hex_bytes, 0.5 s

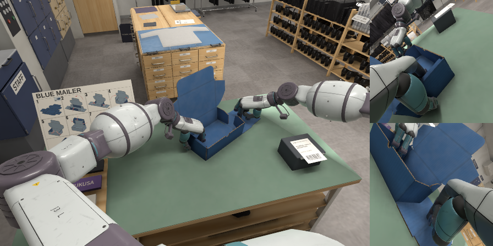R 247 695 872, -26 93 27, -92 -33 23, 0, tips 30 54 100, 26 60 154, 8 54 93. L 10 690 686, 0 100 7, -93 3 -37, 18, tips 21 -39 153, 30 -78 155, 6 -77 155. Base. Camera 1535, -2 64 77, 100 3 0

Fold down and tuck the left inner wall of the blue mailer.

7FC7FC8038077F57FCFFF7F47FE7FF80080E8048008008007AB8097DE800800800DD68008008007F9817805802812800800800800
